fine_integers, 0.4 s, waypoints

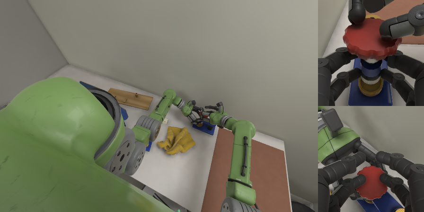R 593 104 1026, 41 72 -57, 88 -48 2, 13, tips 18 -14 146, 18 14 147, -18 20 149, -18 -16 147. L 592 101 943, 20 -89 -41, -98 -22 0, 16, tips 19 15 144, 18 -17 146, -18 -21 147, -18 21 146. Base. Head 39 53. Camera 89 48 1644, 47 38 -80, 63 -78 0
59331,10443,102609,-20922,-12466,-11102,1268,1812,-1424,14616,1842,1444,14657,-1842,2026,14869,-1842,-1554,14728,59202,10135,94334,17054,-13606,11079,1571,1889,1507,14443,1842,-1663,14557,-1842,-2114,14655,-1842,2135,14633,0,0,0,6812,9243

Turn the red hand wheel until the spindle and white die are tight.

59106,10277,101300,-22174,-11123,-11412,1281,1812,-1434,14617,1842,1475,14668,-1842,1485,14757,-1842,-1457,14624,59262,10110,94236,17071,-13600,11057,81,1883,1292,14337,1842,-774,14256,-1842,-759,14201,-1842,804,14226,-4,3,3,6808,9243
